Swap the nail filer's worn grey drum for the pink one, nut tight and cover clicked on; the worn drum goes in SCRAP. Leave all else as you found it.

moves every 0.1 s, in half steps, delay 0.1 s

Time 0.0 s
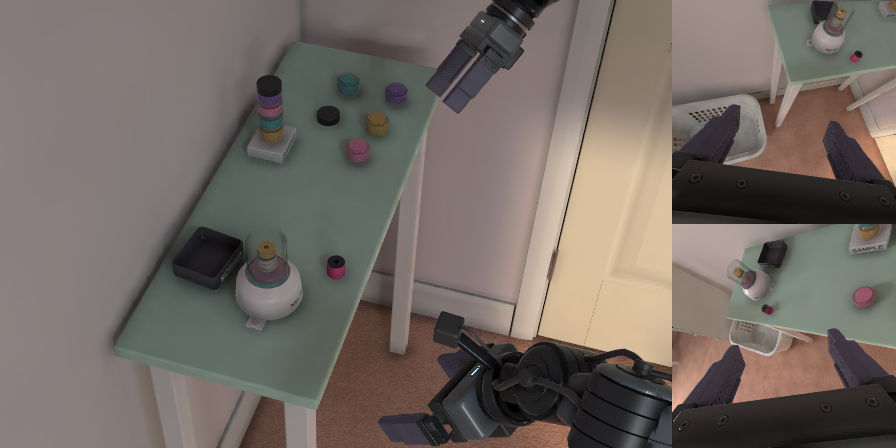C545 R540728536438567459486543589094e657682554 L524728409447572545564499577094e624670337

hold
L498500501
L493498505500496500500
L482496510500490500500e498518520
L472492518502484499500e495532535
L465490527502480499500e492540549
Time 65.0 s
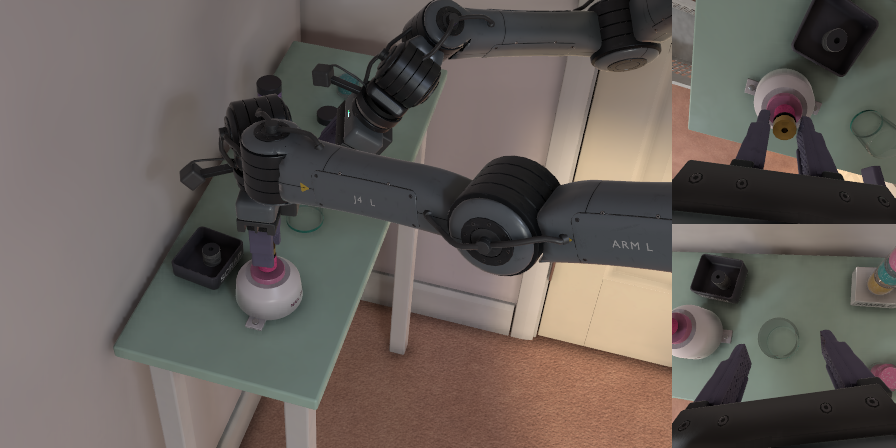C545 R495752523444583502504500600079e605712553 L479752483500600500505500600032e545681429

L501500502500392500500
L500500500498392501500
L500500500498392501500
L500500500500392500500
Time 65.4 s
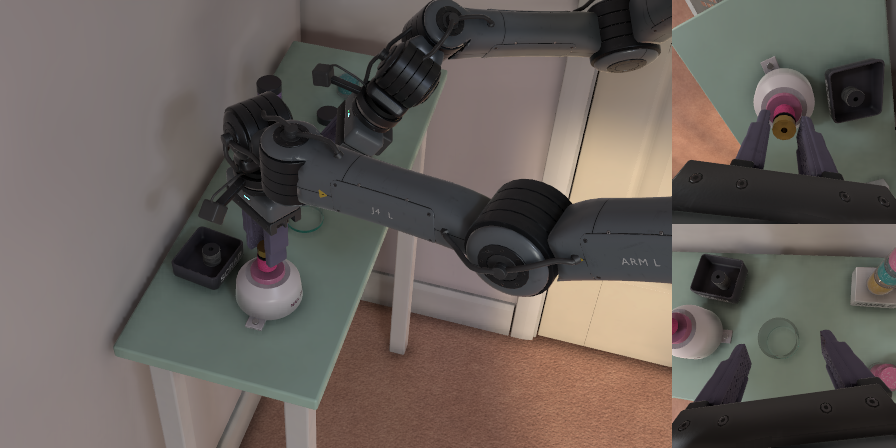C545 R495752523444583502504500600079e605712553 L479752483500600500429500570032e550689429

L500500500500394500500
L500500500498394501500
L500500500498392501500
L500500500500392500500
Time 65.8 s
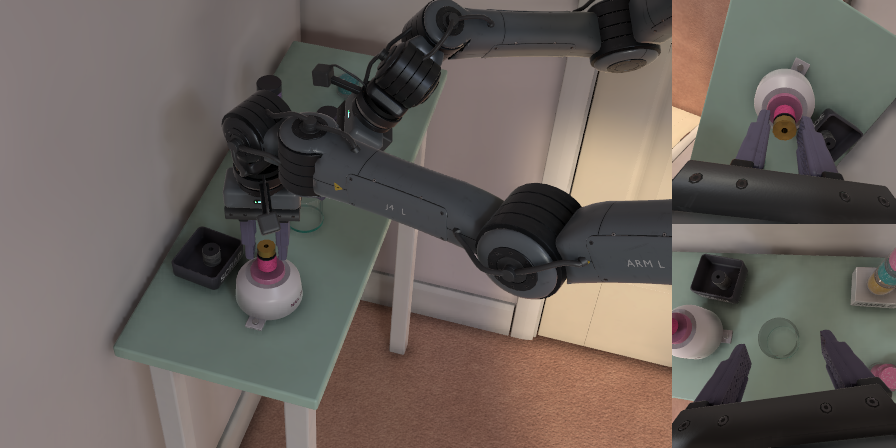C545 R495752523444583502504500600079e605712553 L480752483500600500400500494032e553691431

L500500500500392500500e505484521
L500500500500392500500
L498500501498392501500e500484513
L500500500498392501500e500498500
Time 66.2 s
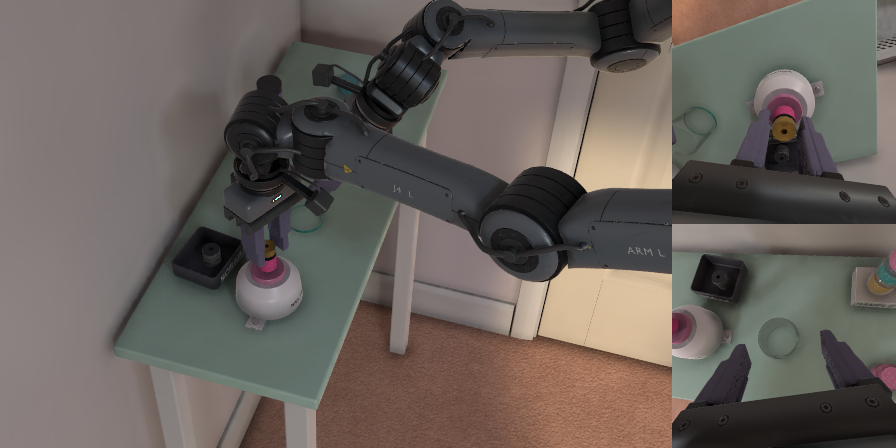C545 R495752523444583502504500600079e605712553 L480752483500600501438501421032e554688435

L499500498500394500500e499502498
L499500498500392500500e500500500
L500500500500390500500e500502500
L500500500500392500500e500500500
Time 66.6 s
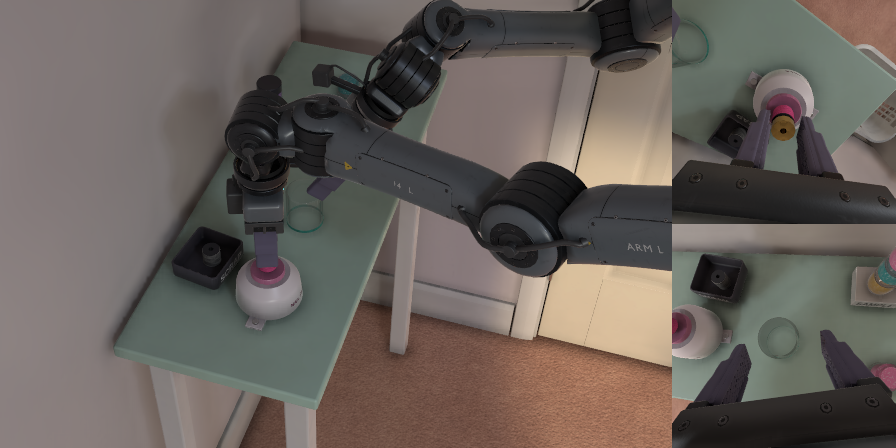C545 R495752523444583502504500600079e605712553 L480752483500600500516500401032e554688435

L500500500500392500500e500500500
L500500500500392500500e500500500
L500500500500392500500e501502497
L500500500500390500500e500500500
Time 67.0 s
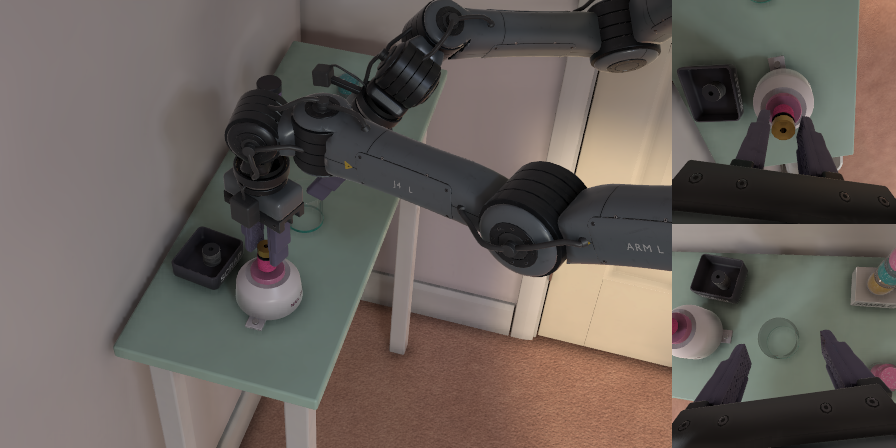C545 R495752523444583502504500600079e605712553 L480752483500600500584500446032e554688436

L500500500500390500500e500500500
L500500500500392500500e502502499
L500500500500398500468e500500500
L500500500500430500500
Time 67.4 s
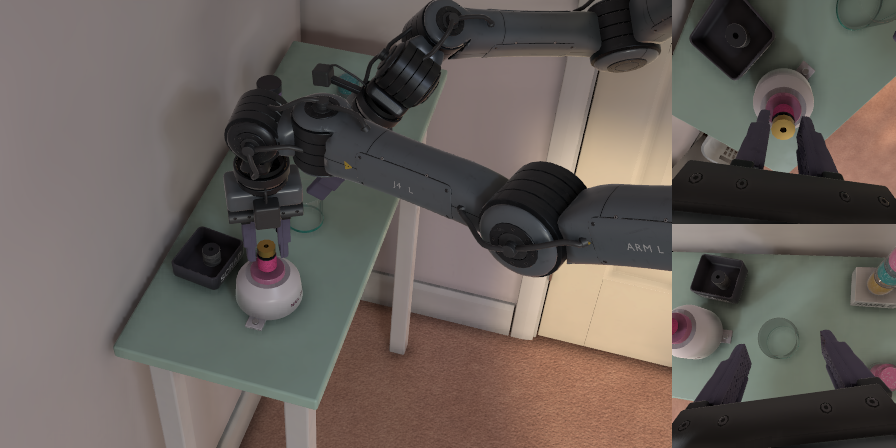C545 R495752523444583502504500600079e605712553 L480752483500600500596500527032e554688435

L500500500500466500500
L500500500500488500500
L500500500500504500500e502508493
L500500500500548500500e501518485
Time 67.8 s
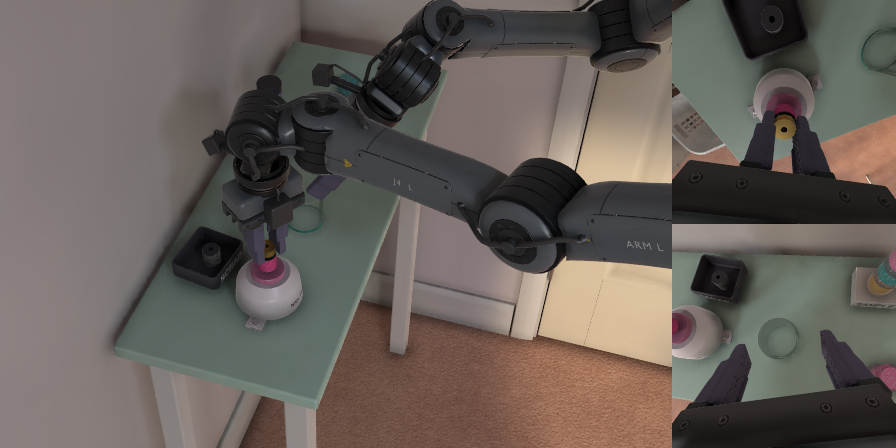C545 R495752523444583502504500600079e605712553 L480752483500600500581500558023e554687436

L500500500500590500500
L500500500500608500500
L501500502500610500500
L501500502500610500500
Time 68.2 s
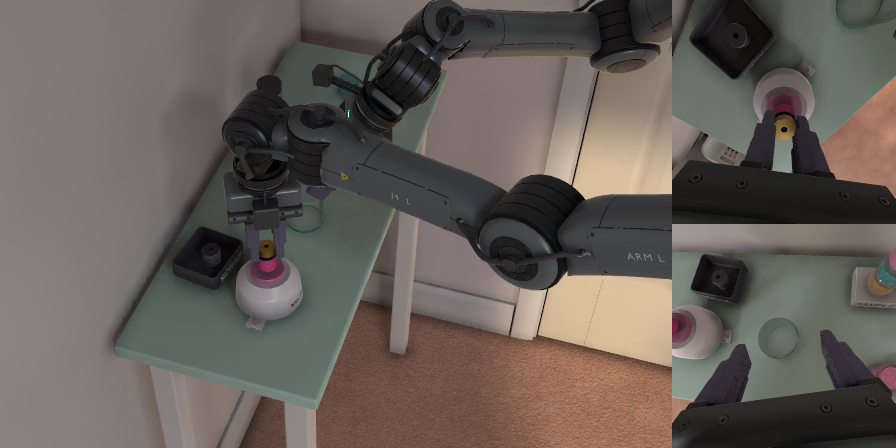C545 R495752523444583502504500600079e605712553 L479752483500600500600500505022e554690433

L501500502500610500500
L503500501500610500500e487492486
L503500501500610500500
L503500501500608500500
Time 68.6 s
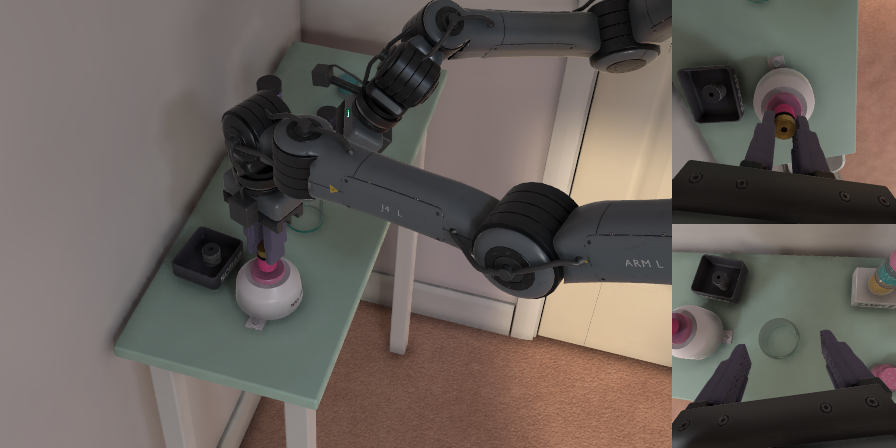C545 R495752523444583502504500600079e605712553 L479752483500600500570500428022e552690430

L503500501500608500500
L503500501500610500500
L502500499500610500500
L502500499500608500500
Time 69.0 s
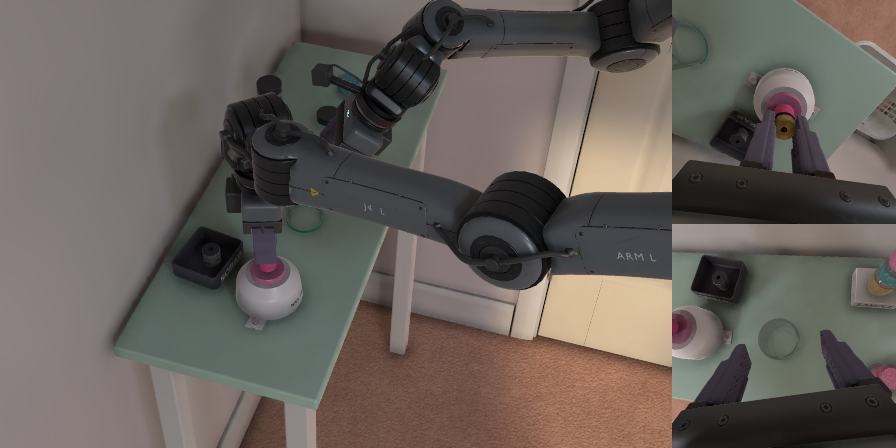C545 R495752523444583502504500600079e605712553 L479752483500600500492500400022e547684429

L502500499500608500500
L502500499500610500500
L502500499500610500500e491472505
L502500499498608501500e499492503
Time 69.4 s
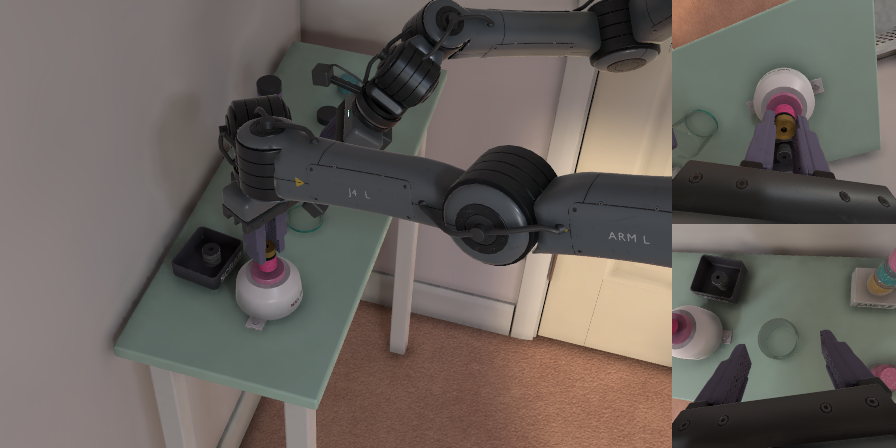C545 R495752523444583502504500600079e605712553 L479752483500600500420500440022e543675429

L501500497498608501500e499496503
L501500497498610501500e500500500
L501500497498610501500e502506499
L501500497498610501500e500500500
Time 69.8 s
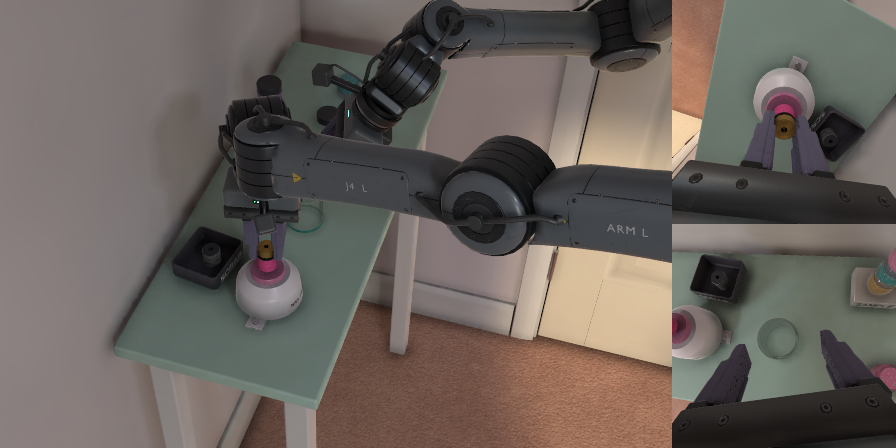C545 R495752523444583502504500600079e605712553 L479752484500600500402500520022e542674430

L501500497500610500500e500500500
L499500498500608500500e502504499
L499500498500608500500e500502500
L499500498500610500500e500502500
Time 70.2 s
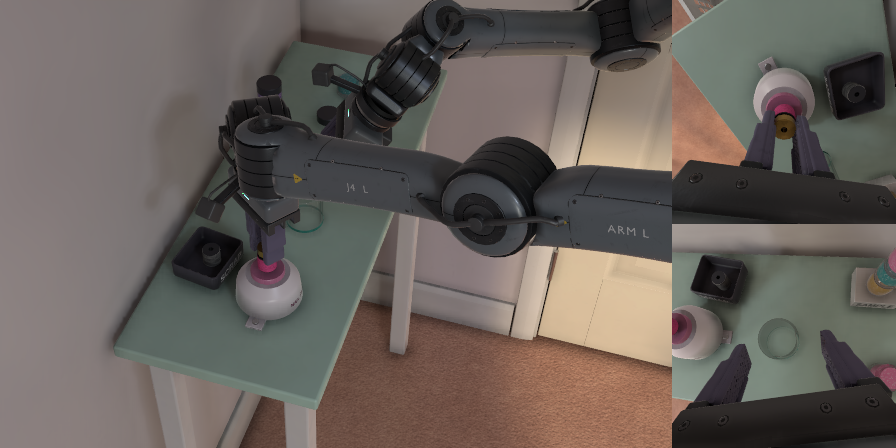C545 R495752523444583502504500600079e605712553 L480752483500600500450500587022e543674430

L499500498500610500500e500500500
L500500500500608500500e500498500
L500500500501608502510e500502500
L500502500501610502500e498494501
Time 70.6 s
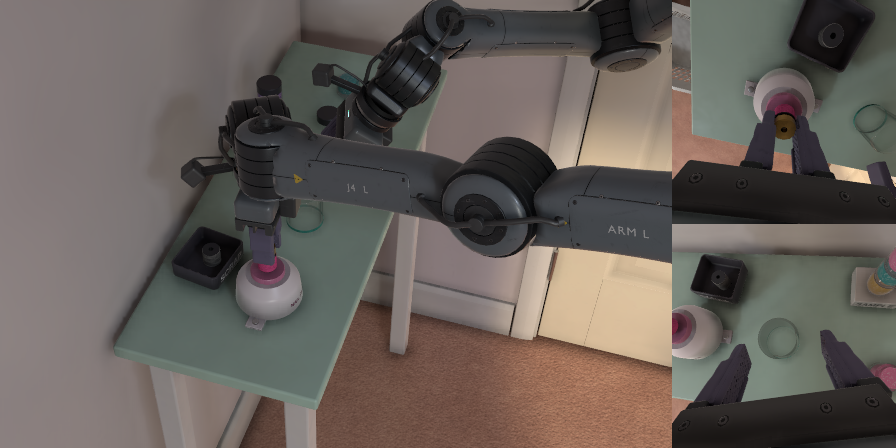C545 R495752523444583502504500600079e605712553 L480752483500600500532500595022e543674430

L500502500500602500500e499492503
L500500500500562500500
L500500500500522500500
hold
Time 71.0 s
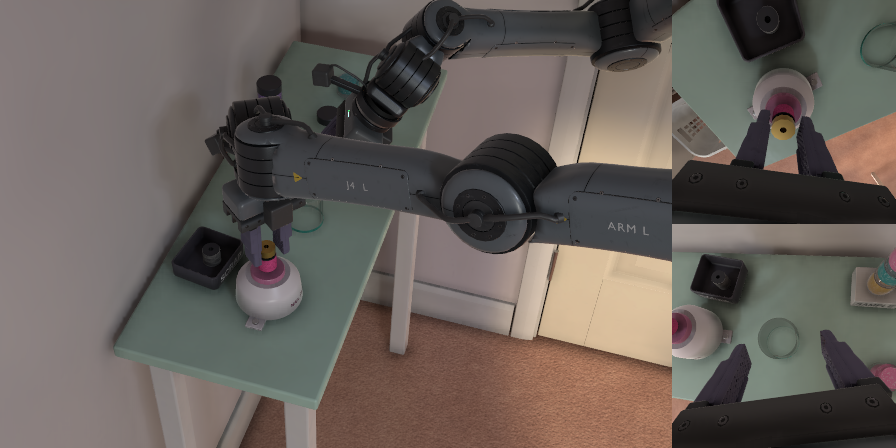C545 R495752523444583502504500600079e605712553 L480752483500600500585500552032e542673430

hold
hold
hold
L500498500500452500500e505518496
L500500500500404500500
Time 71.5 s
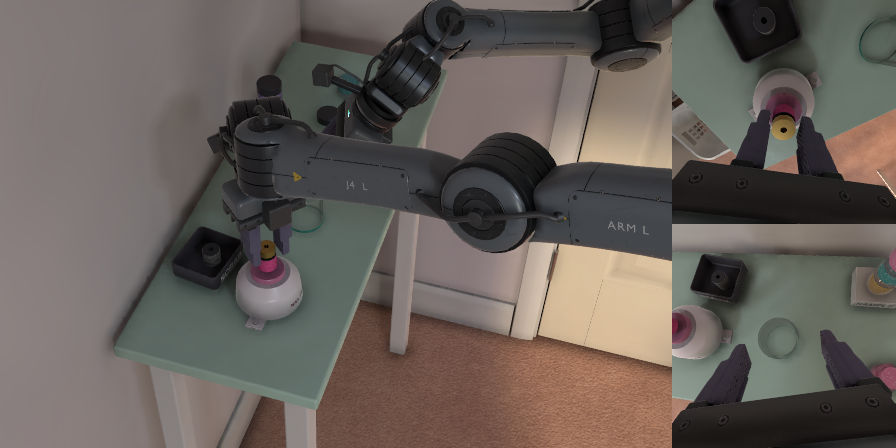C545 R495752523444583502504500600079e605712553 L480752483500600500583500556032e542673430

L500502500500390500500
L500500500500388500500
L500500500500388500500e523546498
L500500500500388500500
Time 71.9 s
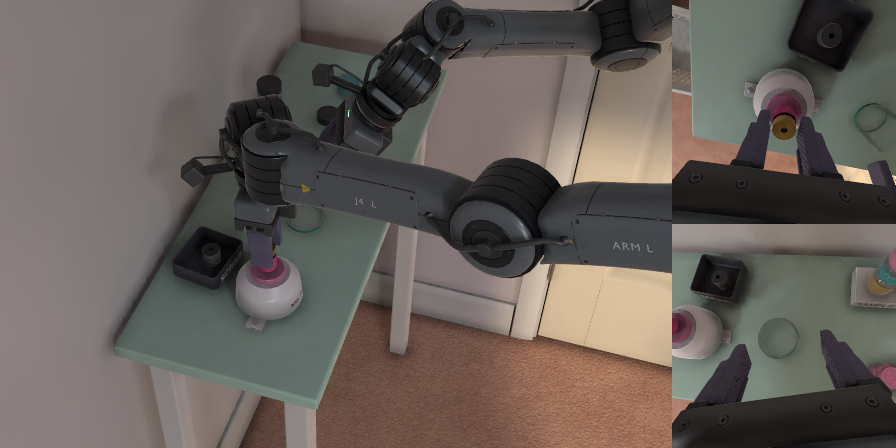C545 R495752523444583502504500600079e605712553 L479752483500600500513500599032e545680429

L500500500500388500500
L500500500498388501500
L500500500498390501500
L500500500500390500500
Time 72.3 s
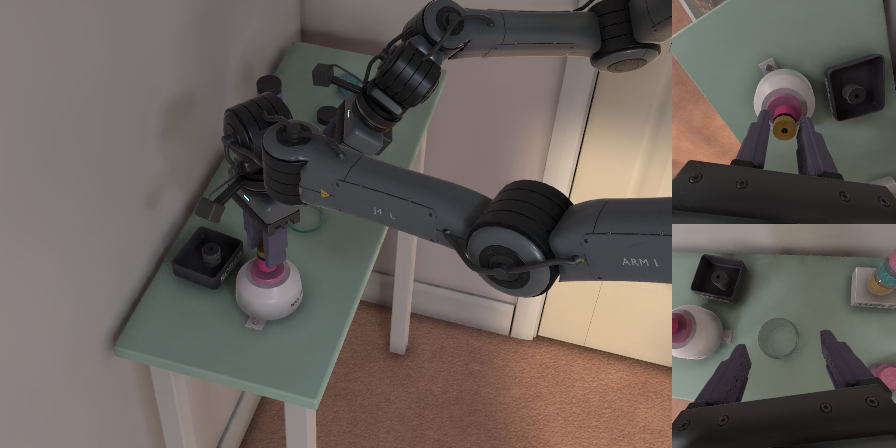C545 R495752523444583502504500600079e605712553 L479752483500600500433500574032e550688429

L500500500500390500500
L500500500500388500500
L501500502498388501500
L500500500498390501500
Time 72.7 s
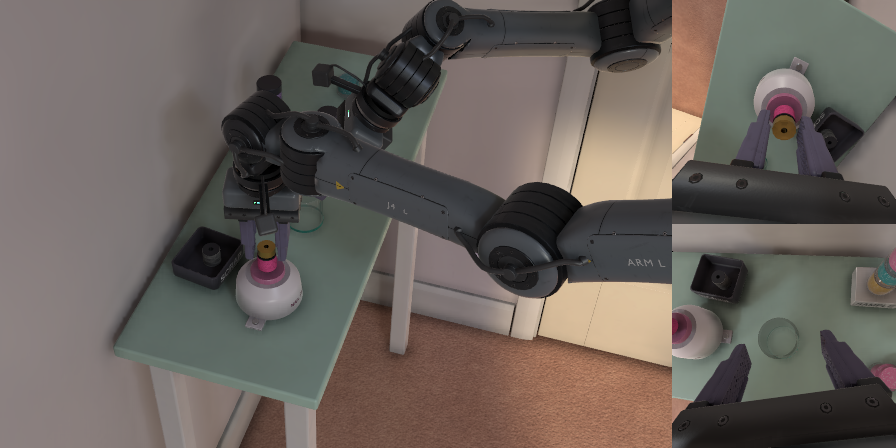C545 R495752523444583502504500600079e605712553 L479752483500600500400500496032e553691431

L500500500500390500500
L500500500500388500500
L500500500498390501500e498486513
L498498501498390501500e499494504
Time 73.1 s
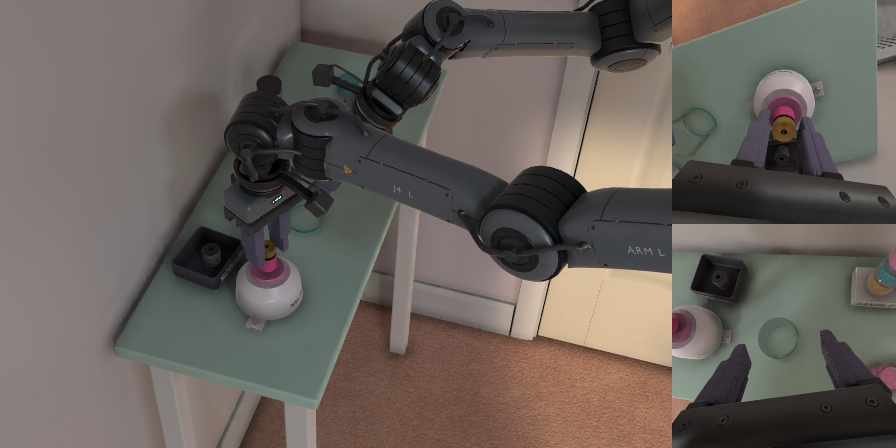C545 R495752523444583502504500600079e605712553 L480752483500600500438500422032e554688435

L499500498500388500500e500500500
L499500498500388500500e500500500
L500500500500388500500e501498502
L500500500500390500500e500500500
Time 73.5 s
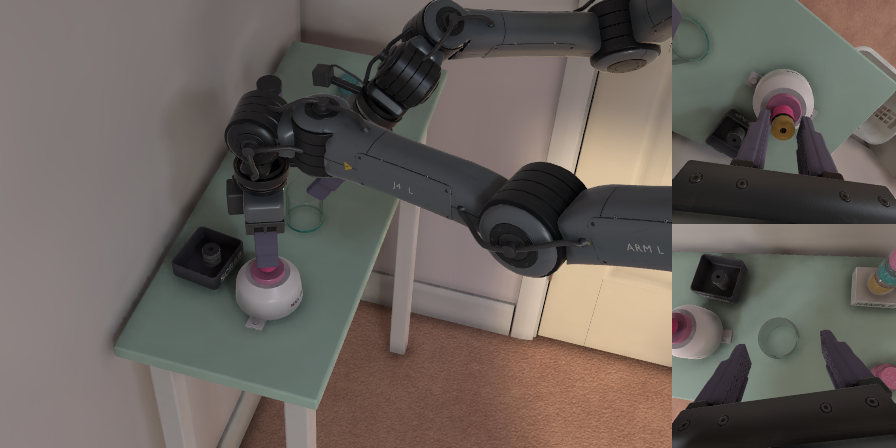C545 R495752523444583502504500600079e605712553 L479752483500600500519500402032e554688435

L500500500500388500500e501502497
L500500500500388500500e502500499
L500500500500388500500e500500500
L500500500500388500500e502502499
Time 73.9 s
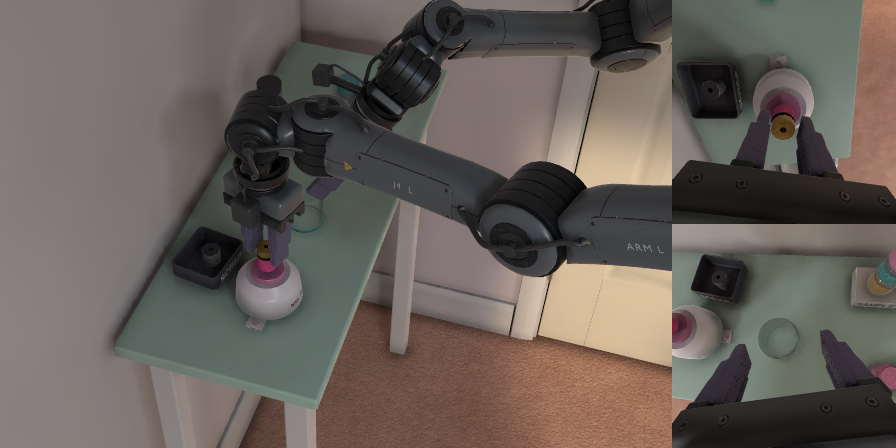C545 R495752523444583502504500600079e605712553 L480752483500600500587500450032e554688435

L500500500500388500500e502502499
L500500500500388500500e502500499
L500498500500388500500e502500499
L500498500500396500468e502502499
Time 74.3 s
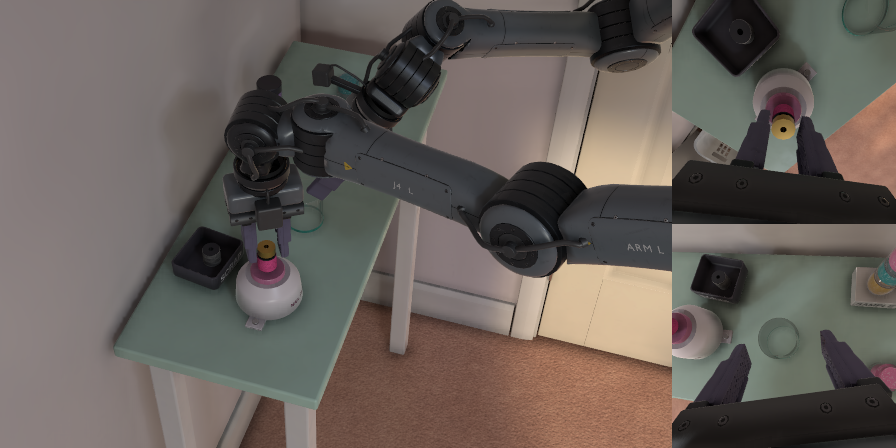C545 R495752523444583502504500600079e605712553 L480752483500600500594500534032e554688435

L500500500500428500500
L500502500500464500500e500502500
hold
L499500498500506500500
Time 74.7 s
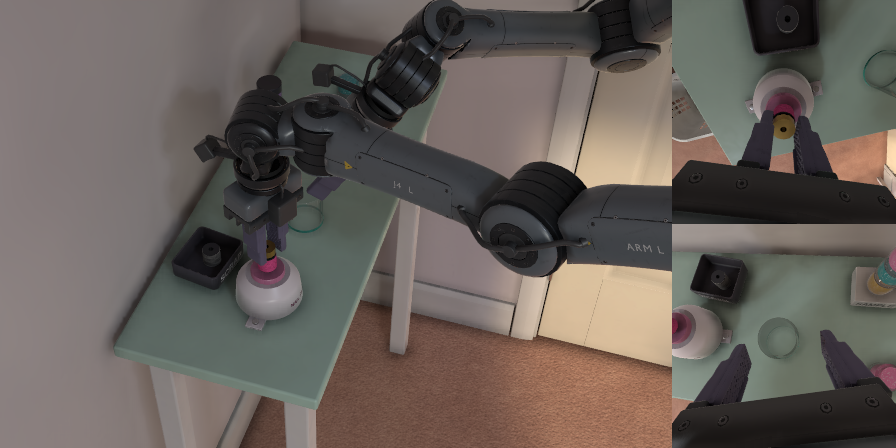C545 R495752523444583502504500600079e605712553 L479752483500600500569500572023e554688436

L500500500500546500500
L500500500500588500500
L500500500500608500500
L500500500500612500500
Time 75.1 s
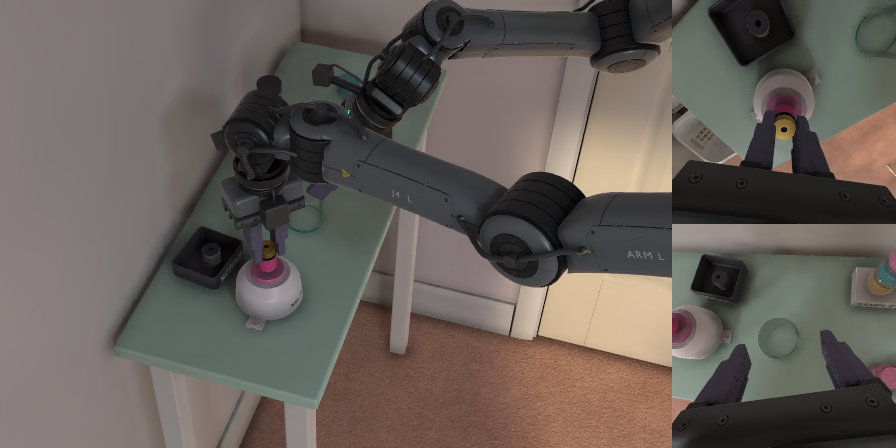C545 R495752523444583502504500600079e605712553 L479752483500600500594500535022e554690434

L500500500500610500500
L500500500500610500500e488496483
L502500499500612500500
L502500499500612500500
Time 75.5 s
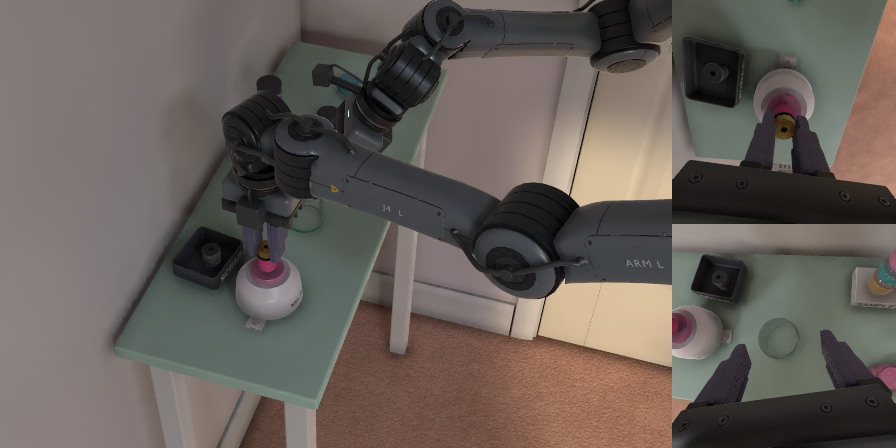C545 R495752523444583502504500600079e605712553 L479752483500600500588500452022e552690430

L502500499500610500500
L500500500500610500500e476468493
L502500499500610500500
L502500499500610500500
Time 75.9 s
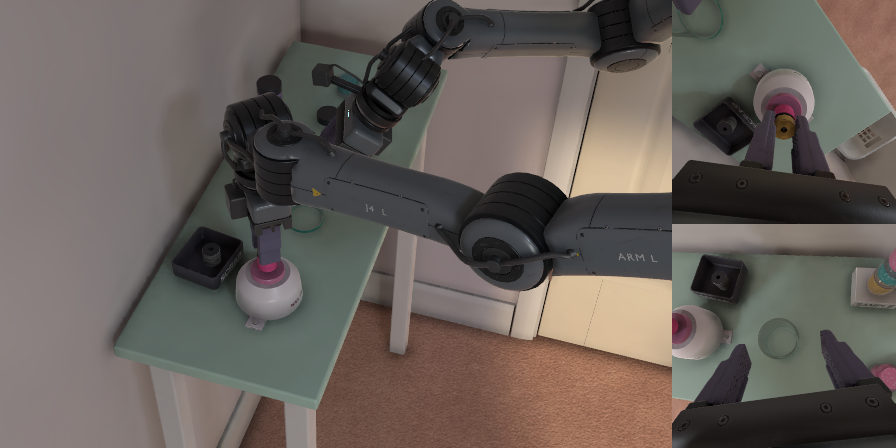C545 R495752523444583502504500600079e605712553 L479752483500600500521500402022e548685429

L502500499500610500500
L502500499500610500500
L502500499500610500500
L502500499500610500500e491474505
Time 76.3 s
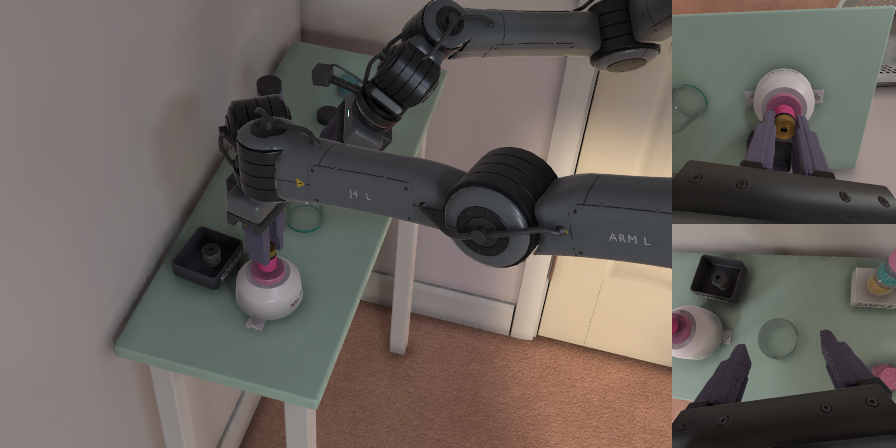C545 R495752523444583502504500600079e605712553 L479752483500600500441500419022e543677429

L502500499500610500500e498496501
L502500499500612500500e500500500
L502500499500612500500e500500500
L502500499500610500500e502504499
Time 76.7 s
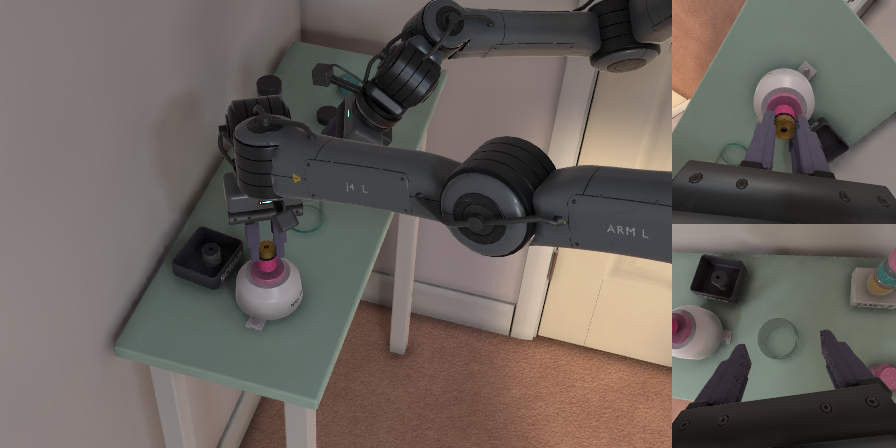C545 R495752523444583502504500600079e605712553 L479752483500600500400500492022e542674430

L502500499500610500500e500500500
L502500499500610500500e500498500
L502500499500610500500e502506499
L502500499500610500500e502506499
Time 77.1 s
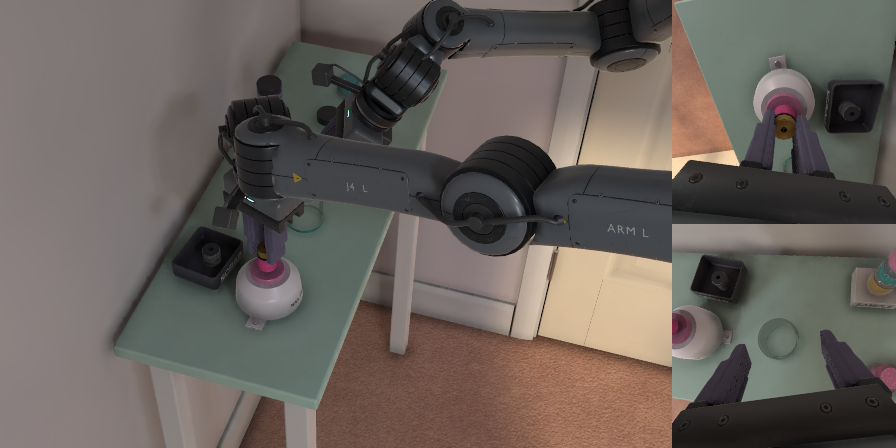C545 R495752523444583502504500600079e605712553 L479752483500600500428500569022e542674430

L502500499500610500500e500500500
L502500499500610500500e500500500
L502502499500612500500e500500500
L502502499500610500500e500500500
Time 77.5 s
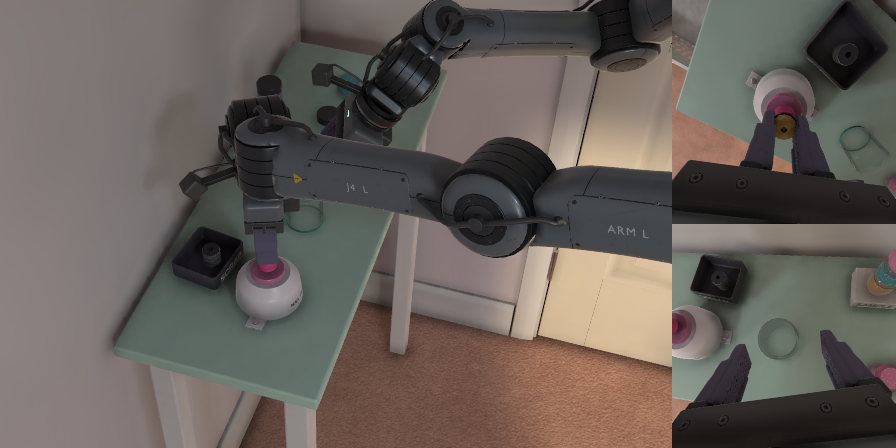C545 R495752523444583502504500600079e605712553 L479752483500600500504500600022e543674430

L502502499500610500500e500500500
L502502499500602500500e500500500
L502502499500564500500
L500502500500526500500
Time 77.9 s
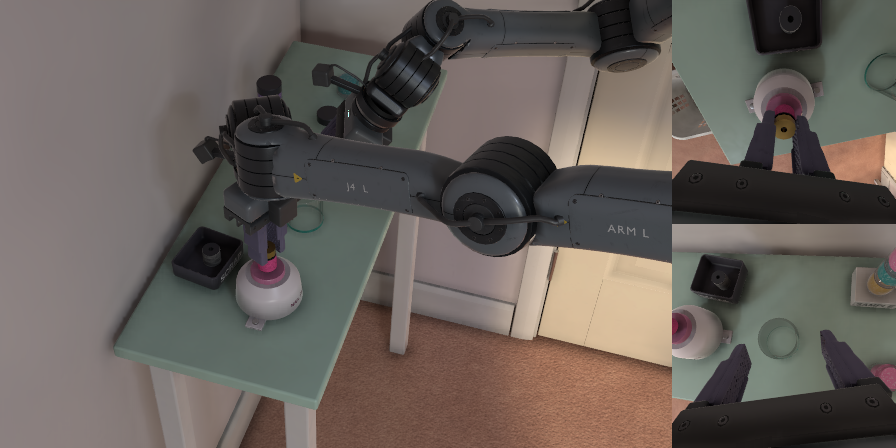C545 R495752523444583502504500600079e605712553 L479752483500600500572500570023e543674430

hold
hold
L500500500500500500500
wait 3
R499508496 L500500500500500500523
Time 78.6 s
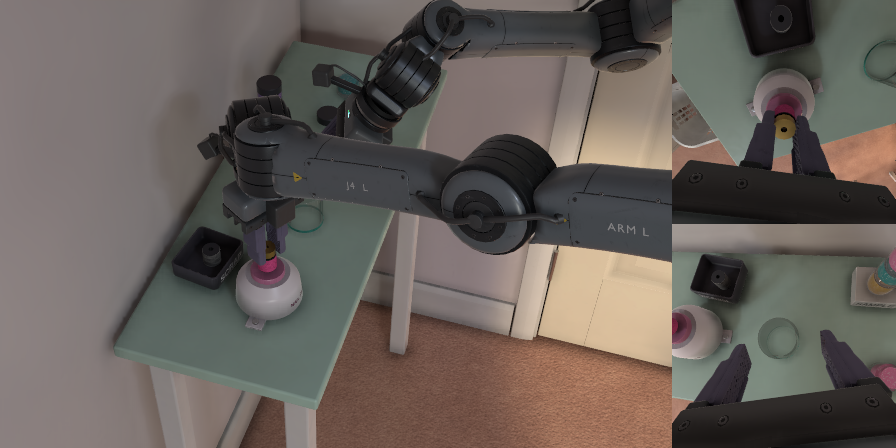C545 R495752523444583502504500600079e605712553 L479752483500600500575500566023e542673430

R497518491
R486534490501502502500
R473548495
R470550498
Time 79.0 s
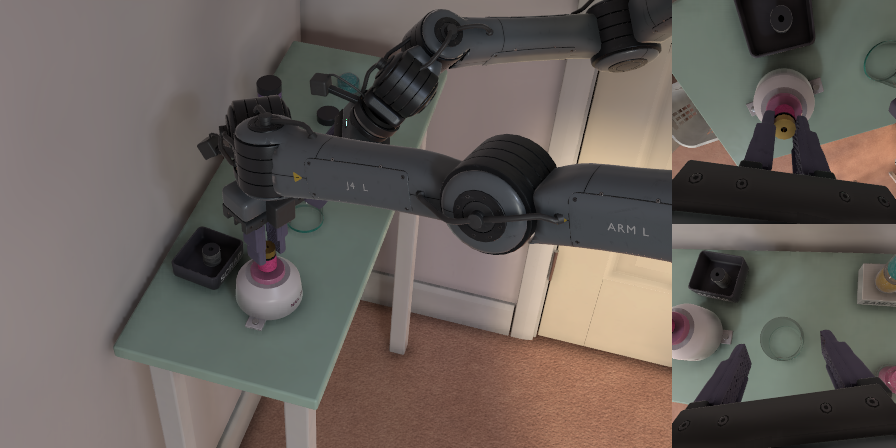C545 R494756521444582503505500600079e604712553 L479752483500600500575500566023e542673430

R470542500
R479530501
R487516500500500500469
R496508499
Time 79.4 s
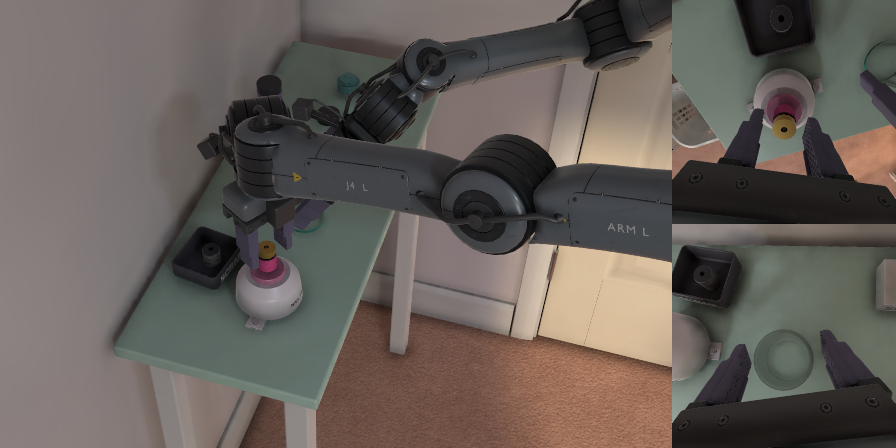C545 R488766521443582503505500600079e600711552 L479752483500600500575500566046e542673430

R497506499 L500498500
L500494500
L500486500
L500472500
